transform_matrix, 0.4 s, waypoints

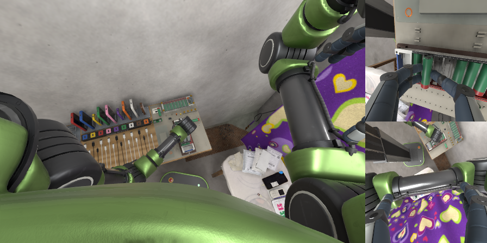R 272 -207 1622, 0 0 -100, 100 0 0, 126, tips 0 -75 146, 12 74 147, -12 74 147. L 383 42 898, -23 -11 -97, 87 42 -26, 13, tips 0 16 144, 12 -14 146, -12 -14 146. Base. Head 10 66. Camera 93 10 1814, 40 7 -91, 17 -99 0
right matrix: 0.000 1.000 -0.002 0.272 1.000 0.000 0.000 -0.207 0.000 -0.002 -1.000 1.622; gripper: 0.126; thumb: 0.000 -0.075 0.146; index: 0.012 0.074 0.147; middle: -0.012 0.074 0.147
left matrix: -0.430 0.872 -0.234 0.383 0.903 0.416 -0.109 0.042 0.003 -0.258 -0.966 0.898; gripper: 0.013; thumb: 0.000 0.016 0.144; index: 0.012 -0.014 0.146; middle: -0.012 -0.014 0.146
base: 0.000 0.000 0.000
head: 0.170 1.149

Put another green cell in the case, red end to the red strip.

right matrix: 0.000 1.000 -0.002 0.271 1.000 0.000 0.000 -0.207 0.000 -0.002 -1.000 1.622
left matrix: -0.431 0.872 -0.234 0.382 0.903 0.417 -0.109 0.042 0.002 -0.258 -0.966 0.887; gripper: 0.000; thumb: 0.000 0.010 0.142; index: 0.012 -0.010 0.145; middle: -0.012 -0.010 0.145
head: 0.168 1.147
